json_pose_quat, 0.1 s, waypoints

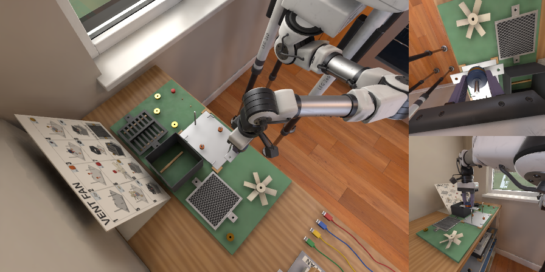R 633 113 992, 0 -1 -100, 100 2 0, 41. Base. Camera 896 201 1625, -29 -27 -92, -71 70 2
{"arm": {"position": [0.633, 0.113, 0.992], "rotation": [0.002, 0.701, 0.713, -0.004], "gripper": 0.041}, "base": [0.000, 0.000, 0.000]}

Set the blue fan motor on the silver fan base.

{"arm": {"position": [0.637, 0.028, 0.979], "rotation": [0.001, 0.698, 0.716, -0.001], "gripper": 0.031}}
